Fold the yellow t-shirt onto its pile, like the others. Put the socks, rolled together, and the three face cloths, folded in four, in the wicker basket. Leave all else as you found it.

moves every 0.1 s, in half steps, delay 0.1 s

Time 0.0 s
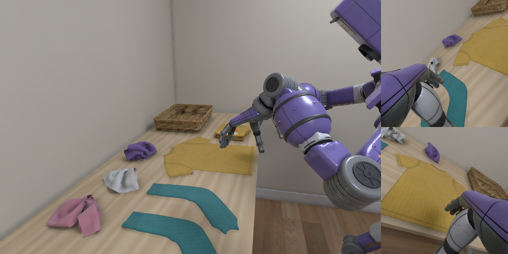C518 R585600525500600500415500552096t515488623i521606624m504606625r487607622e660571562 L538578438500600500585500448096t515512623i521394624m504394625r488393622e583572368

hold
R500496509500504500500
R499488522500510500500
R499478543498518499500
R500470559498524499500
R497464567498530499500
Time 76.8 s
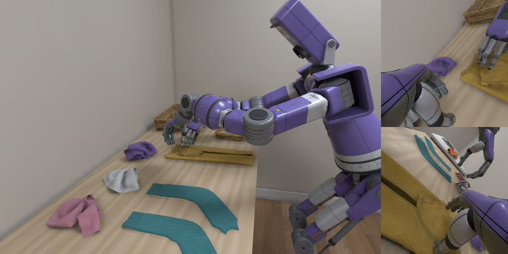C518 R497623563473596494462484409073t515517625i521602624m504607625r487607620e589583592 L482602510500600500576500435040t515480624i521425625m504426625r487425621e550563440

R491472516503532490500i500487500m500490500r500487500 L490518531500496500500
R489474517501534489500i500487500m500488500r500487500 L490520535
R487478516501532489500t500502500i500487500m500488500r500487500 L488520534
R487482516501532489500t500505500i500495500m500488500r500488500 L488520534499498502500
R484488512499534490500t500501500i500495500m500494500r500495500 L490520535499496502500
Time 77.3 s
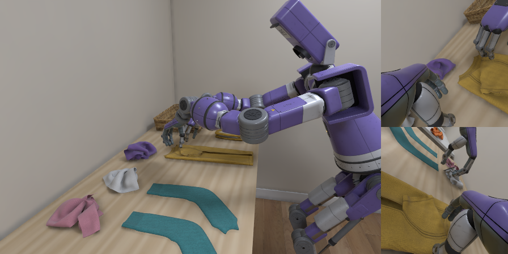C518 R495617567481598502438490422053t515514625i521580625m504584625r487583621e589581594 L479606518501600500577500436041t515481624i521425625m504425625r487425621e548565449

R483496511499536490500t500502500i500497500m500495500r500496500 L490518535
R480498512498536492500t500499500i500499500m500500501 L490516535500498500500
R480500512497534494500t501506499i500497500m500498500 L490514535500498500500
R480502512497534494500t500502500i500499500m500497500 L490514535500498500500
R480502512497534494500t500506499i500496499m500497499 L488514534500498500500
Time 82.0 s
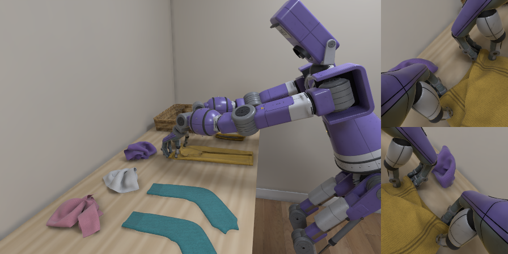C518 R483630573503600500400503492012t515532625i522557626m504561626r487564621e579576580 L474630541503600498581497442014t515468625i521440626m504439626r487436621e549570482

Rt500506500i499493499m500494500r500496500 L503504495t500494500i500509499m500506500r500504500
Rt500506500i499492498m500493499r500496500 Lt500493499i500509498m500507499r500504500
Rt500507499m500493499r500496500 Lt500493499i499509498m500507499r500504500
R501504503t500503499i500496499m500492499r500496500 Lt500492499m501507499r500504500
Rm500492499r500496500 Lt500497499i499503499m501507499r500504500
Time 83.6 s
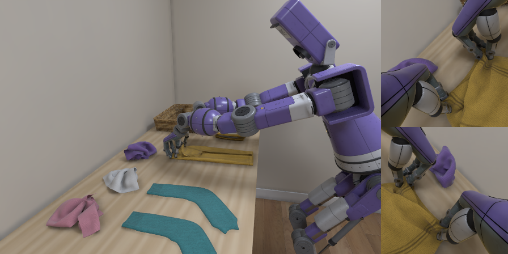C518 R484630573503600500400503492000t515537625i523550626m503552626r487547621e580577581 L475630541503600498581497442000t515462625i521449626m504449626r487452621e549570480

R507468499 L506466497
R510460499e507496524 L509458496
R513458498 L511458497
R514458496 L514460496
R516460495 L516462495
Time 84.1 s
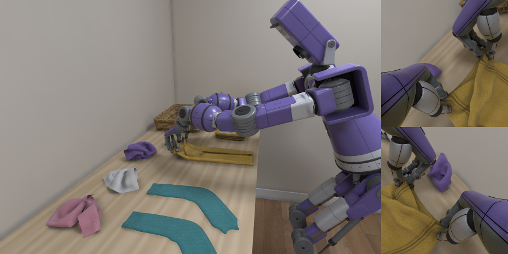C518 R487621573503600500400503492000t515537625i523550626m503552626r487547621e582577585 L477621540503600498581497442000t515462625i521449626m505450626r487452621e547568474

R519460494 L520462493
R522464494 L522462494
R521468495 L520466493
R518476496 L517474493
R513484498 L512484495
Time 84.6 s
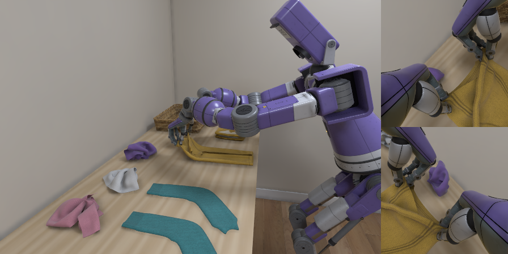C518 R491611571503600500400503493000t515537625i523550626m503552626r487547621e585578590 L482611539502600498581497442000t515462625i521449626m505450626r487452621e546565466

hold
hold
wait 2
L500500500
R504496500 L503496499
R513486498 L511486497
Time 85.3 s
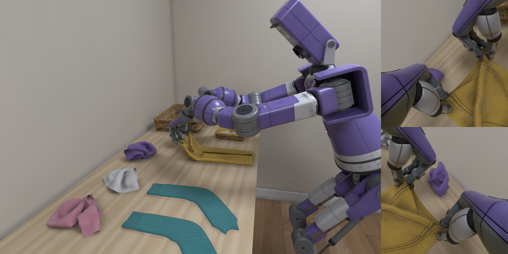C518 R493610571503600500400503492000t515537625i523550626m503552626r487547621e585578591 L483610538503600498581496442000t515462625i521449626m505450626r487452621e546565465

R523476495 L524474493
R535464490 L538464489
R546460487 L544460486
R553462486 L550462484e501486462
R555470487 L554468484e502486460
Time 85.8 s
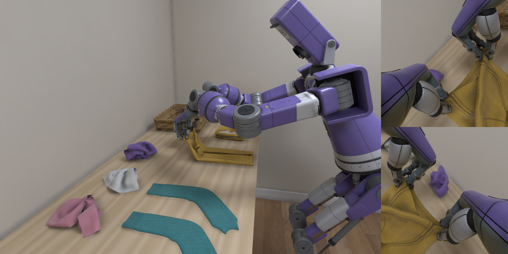C518 R500603569503600500400503492000t515537625i523550626m503552626r487547621e588579595 L490603536503600498581497442000t515462625i521449626m505450626r487452621e546564458

R559474484 L560474483e503490461
R560480483 L560480483
R561482484 L561482481
R561486484e522508521 L562486482
R563492484e525508521 L562492482
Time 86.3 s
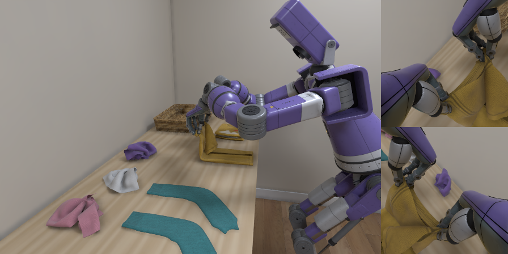C518 R515596565502600500400502493000t515537625i523550626m503552626r487547621e594583601 L505596532502600498581497442000t515462625i521449626m505450626r487452621e548562448

R562498482 L562498482
R562504482499500497500 L562504482
R562510482 L562510482497500496500
R561514484500500496500 L562516482
R561518484501500494500 L560518483497500496500
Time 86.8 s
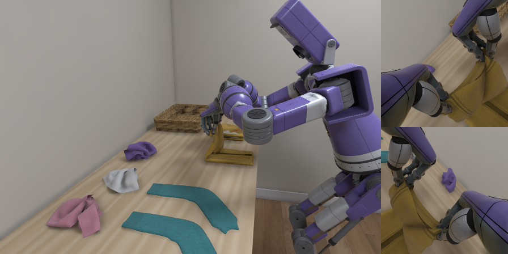C518 R531596560503600500400503493000t515537625i523550626m503552626r487547621e601586605 L522596528503600498581496442000t515462625i521449626m505450626r487452621e550563441

R560522483499500493500 L559522484497500494500
R557526483499500493500 L557524483e508506486
R556530485 L557530483496500495500
R553534486501500494500 L552532485496500495500
R551538487501500494500 L551540487497500494500
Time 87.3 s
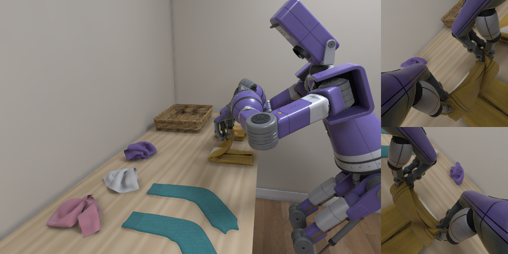C518 R546602556507600500401507493000t515537625i523550626m503552626r487547621e608592606 L537602523506600496581493442000t515462625i521449626m505450626r487452621e553566436

R546542487501500494500 L548542487497500494500
R546546487499500493500 L546546487496500495500
R543550487499500493500 L543548487496502495500
R540552490500500491500 L538552489497502494500
R530548491502500492500 L533548490497500494500
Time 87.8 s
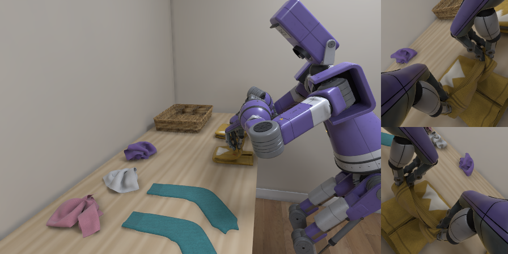C518 R559613552512599500401512493000t515537625i523550626m503551626r487547621e617598607 L550613520510599493581487442000t515462625i521449626m505450626r487452621e556572434

R522538494501500494500 L522540494496498495500
R514526496 L514526496e502506501
R507512499 L505512498
R502504501 L501502498
Re499492506
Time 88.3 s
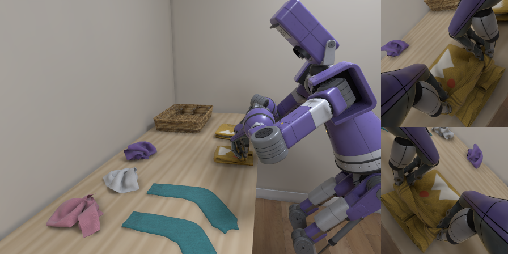C518 R564622551517599501402517493000t515537625i523550626m503551626r487547621e622601607 L555622518514599490580483443000t515462625i521449626m505450626r487452621e558576434

hold
hold
hold
hold
R495494502501500494500t501519493i497491496m501496498r500503501 L495496502496500495500t502481493i499511496m500504498r500498501
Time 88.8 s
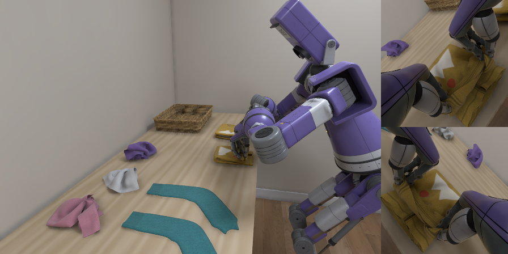C518 R564622551517599501402517493000t515537625i523550626m503551626r487547621e622600607 L555622518514599490580483443000t515462625i521449626m505450626r487452621e558576434

R490490501501502489500t500502498i499508502m500510500r499516503 L491490504494498490500t501498498i500495500m499490500r500490502
R487486502501502487500t500481500i500525501m500523501r498526502 L488486505492496489500t500520500i500476501m499478501r498474502
R487486502501502487500t500470500i499530500m500525500r499533500e467482498 L488486505492498489500t500529499i499471500m500468500r499468500
R487486502501504487500t500471500m501518499r501522498e465476501 L488486505492498489500t500528499i499475498m500477499r501477499
R487488502501504489500t500485499i499514498m501513499r502512498e470478502 L488486505494498490500t500514499i500485498m500487499r502490498
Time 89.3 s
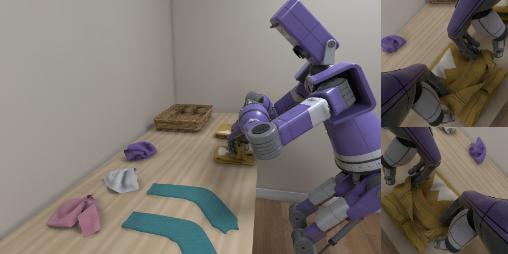C518 R562619551526597501404526495043t515518625i521576627m504575626r486577623e616598606 L553619519522596485579473445043t515483625i521425627m504423626r486424623e555574437

R493492501499502493500t500496499r501504499 L494492503497498494500r501494499
Ri500502499 Lm500498500
Rr500501500
hold
hold
hold
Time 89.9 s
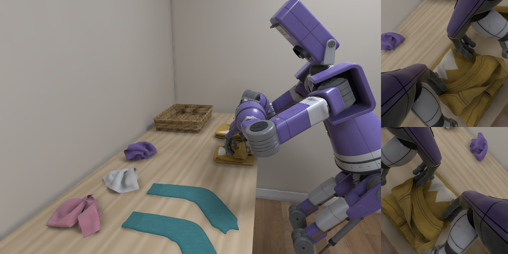C518 R561618551530595501405530496060t515509624i521584625m504584626r487585622e612595606 L552618519526595483579469447060t515491624i521415626m504416625r487415622e554572439

R497500501e495492504 L494498503
R493500501e492486507 L487498507
R490502501e491484509 L478498511
R488506500e493488508 L474502513
R491510500 L474510513
R496512500 L481518510
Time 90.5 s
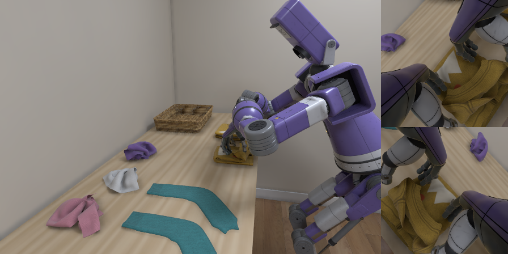C518 R559618551531595501405531496060t515509624i521584625m504584626r487585622e610593608 L548617521526595483579469447060t515491624i521415626m504416625r487415622e553572441

R506514497 L496520503
R515510494 L514516496
R523506492 L527510492
R524504493 L531504490
R526502494 L531502490
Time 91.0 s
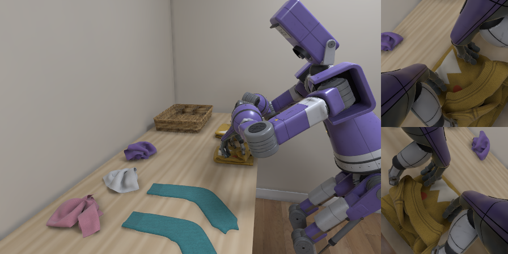C518 R561621550530595501405530496060t515509624i521584625m504584626r487585622e612594608 L549621522526595483579469447060t515491624i521415626m504416625r487415622e554574441

R526500494 L531500490
R526500494e505496507 L533500490
R526500494e503490511 L533498490
R523500495e503488511 L534498489
R525500496e505488512 L534498489498500499500
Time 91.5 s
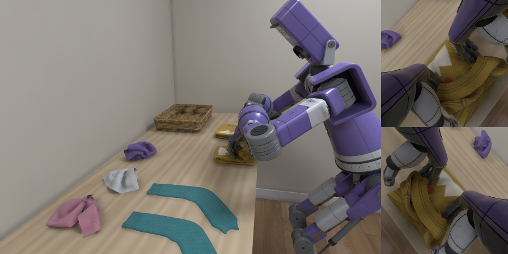C518 R568621549530595501405530496060t515509624i521584625m504584626r487585622e614594609 L557621519526595483579470447060t515491624i521415626m504416625r487415622e555576439

R525500496501500498500e501490510 L531498490
R526500494e500492509 L531498490498500499500
R526498494500500496500e496490507 L531498490497500496500
R526496494499500493500e494488506 L531498490497500494500
R525492496500500491500e489482508 L528492490495500493500
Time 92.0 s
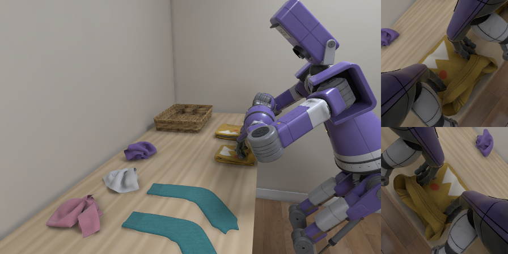C518 R575621547532595501405532496060t515509624i521585625m504584626r487585622e614592612 L565621516527595482579468447060t515491624i521415626m504416625r487415622e556577438

R523488495500500491500e484474509 L525486491495500493500
R518478496499500493500e478466511 L518478492496500495500
R513472498501500494500e475464512 L512474495497500496500
R509474500e479466509 L506474497497500496500
R504480500e486476508 L503480499
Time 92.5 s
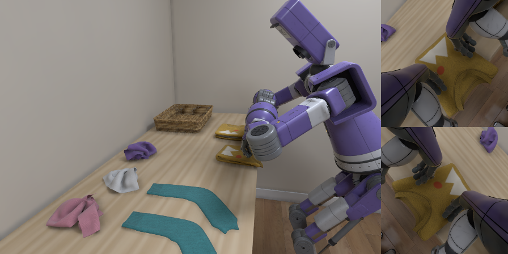C518 R581616546538593501407538497060t515509624i521585625m504584626r487585622e610585614 L571616514531593479577462449060t515491624i521415626m504416625r487415622e555575439

Re493486505
hold
L500498500
hold
L500500500
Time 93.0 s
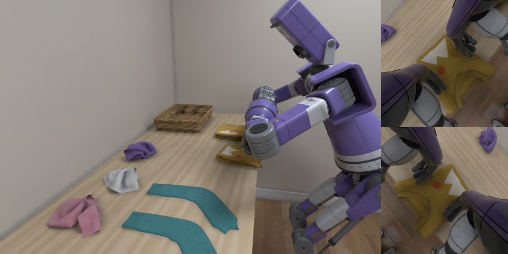C518 R581614546538592502408538497060t515509624i521585625m504584626r487585622e608581615 L572614514532592478577461449060t515491624i521415626m504416625r487415622e554574440

R500496500t500498500i500502500m500502500r500503500 L500498500t500502500i500498500m500497500r500497500
R500476500t500492500i500507500m500507500r500508500e485472507 L500476500t500507500i500493500m500493500r500493500
R500456500t500493500e474446513 L500456500m500493500e482466508
R499466502e481456510 L500466500e485466506
R500486500499500497500
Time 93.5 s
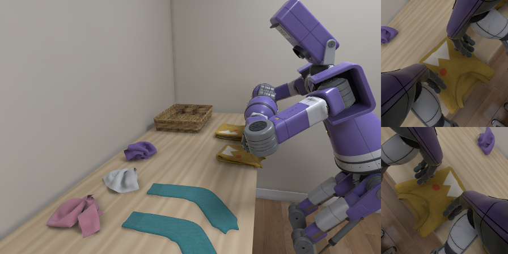C518 R581609546538592502408538497072t515503624i521590625m504590626r487591622e605576617 L572609514532592479577461449071t515496624i521410626m504410625r487409622e553571441

R500498500
hold
hold
B494500500
B482500500
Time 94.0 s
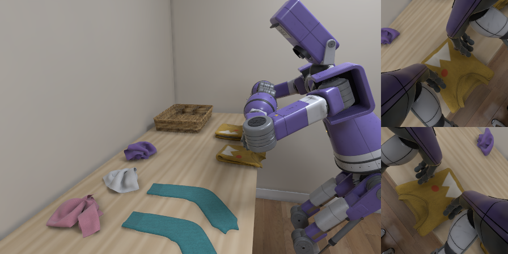C518 R581607546539592501408539496074t515502624i521591625m504591626r487592622e604573617 L572608514532592479577461449074t515498624i521409626m504408625r487408622e552569441

B468500500
B456500500
B447501500
B440501500
B434501499
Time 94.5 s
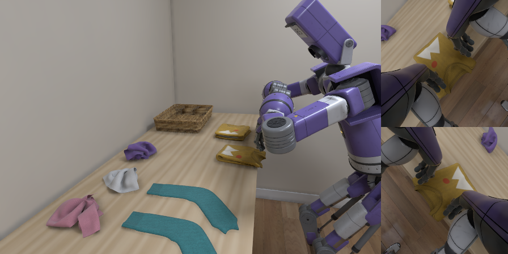C518 R598607542539592501408539496074t515502624i521591625m504591626r487592622e621573612 L588608509532592478577461449074t515498624i521409626m504408625r487408622e568569436

B433500499
B436500500
B440500500
B447501500
B457501500
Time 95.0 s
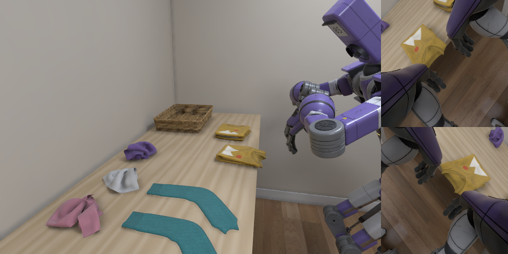C518 R630608532539592501408539497074t515502624i521591625m504591626r487592622e654573603 L621608499532592478577461449074t515498624i521409626m504408625r487408622e601569427

B467501500
B481500500
hold
hold
hold
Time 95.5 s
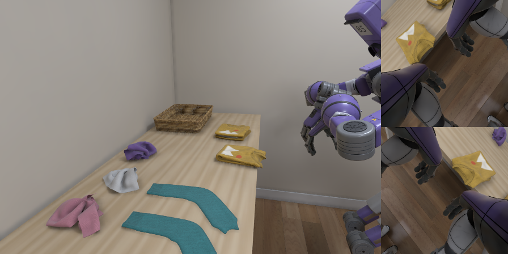C518 R645607528539592501408539497074t515502624i521591625m504591626r487592622e668573598 L636607495532592479577462449074t515498624i521409626m504408625r487408622e615569422

hold
hold
hold
hold
R489500503500502504500 L486500497503506504500
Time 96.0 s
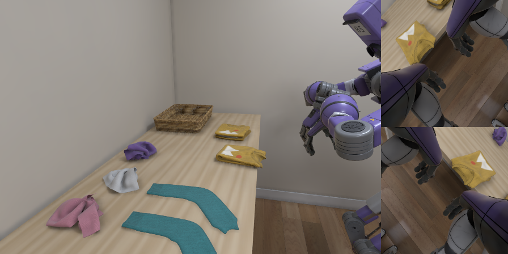C518 R644607528539592501408539497074t515502624i521591625m504591626r487592622e667573599 L635608495532592478577461449074t515498624i521409626m504408625r487408622e615569422

R481500506501504507500e501486510 L473500492507512508500
R470502509500506512500e502474513 L455500487512518516500
R460502510500506516500e505480512 L442500482514522519500
R457504513501508519500e508494511 L437500482516524520500
R458504514500508521500 L436500483517524519500
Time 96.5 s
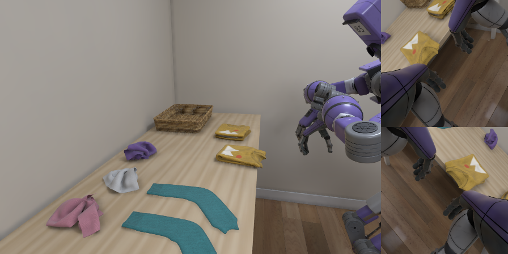C518 R638608529532595500405532500074t515502624i521591625m504591626r487592622e668570600 L626608493521596482573472438074t515498624i521409626m504408625r487408622e618567413

R459506512501508523500 L436500483519526520500
R460506510501508523500 L437502482520526518500
R462510511501508523500 L441504483521526516500
R465510510503506524500 L442504484524526515500
R467512510502506526500 L446506486525526513500
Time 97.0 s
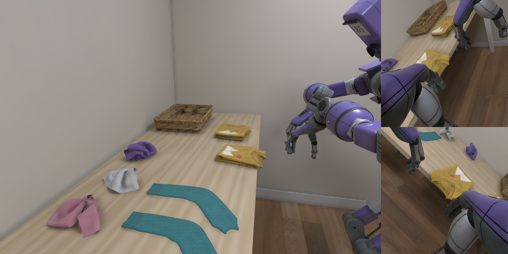C518 R627610532513599499401513507074t515502624i521592625m504591626r487592622e670571602 L609608489502600496559495420074t515498624i521409626m504408625r487408622e629564397

R468512508503504529500 L446506486524524511500
R471514507503504527500 L449508488525524509500
R471514507503506527500 L451512489526526507500
R474518506503506529500 L453516490526526507500
R477520505504504530500 L455518491526524507500
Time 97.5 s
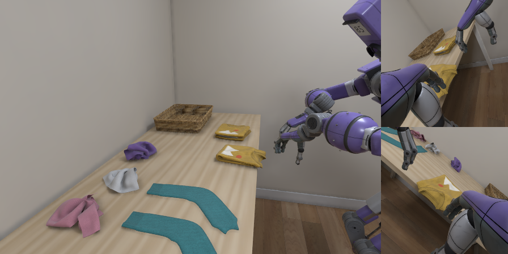C518 R617613535489599502401489512074t515502624i521592625m504591626r487592622e674576602 L595610487495598518539518410074t515498624i521409626m504408625r487408622e636562389

R479520505504504530500 L457522490526524507500
R479522505504506530500 L459524491526524507500
R480524503504506530500 L463526493527526505500
R483524502504506530500 L464528494527526505500e491550529
R485524503505506528500 L468528496527526505500
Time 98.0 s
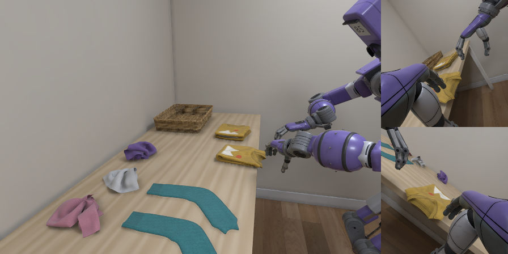C518 R611618536464593507408463515074t515502624i521592625m504591626r487592622e679583600 L584615485496591541517541410074t515498624i521409626m504408625r487408622e637569391

R487526502506506531500 L470530497527526505500
R488528500506506531500 L474532497526526503500
R490528501507506529500 L476532498524524502500
R493524501504504525500 L479526500520520502500
R496518500504504518500 L486520501515514501500
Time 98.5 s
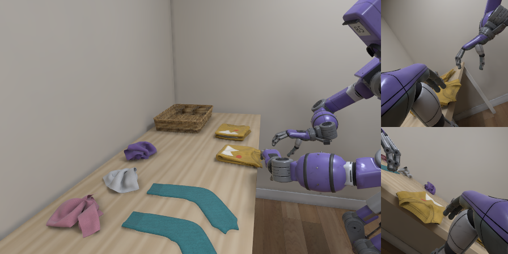C518 R606624537442580514422440517074t515502624i521592625m504591626r487592622e682592596 L577623485505579561496562421074t515498624i521409626m504408625r487408622e632583404

R498508499501502510500 L495510502508508502500
L500504500
R500500500
hold
Rt500498500i500502500m500502500r500502500
R491500495t500492500i500508500m500508500r500507500
